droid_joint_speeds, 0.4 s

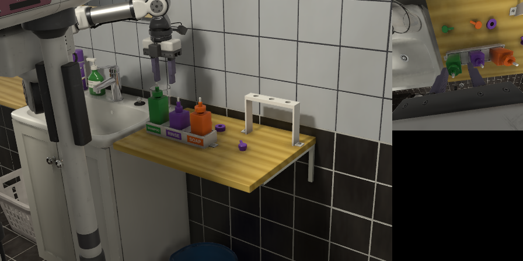R joints -49 100 77 115 75 97 120, 662 -76 889, 1 0 -100, -14 -99 0, 46. Torso joints 503. Base. Camera -685 -855 1363, 82 42 -39, 43 -90 -5

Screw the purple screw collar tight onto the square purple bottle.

[0.56, 0.04, 0.43, -0.41, 0.13, -0.30, -1.83, 0.58, 0.000, 0.000, 0.000, 0.000]
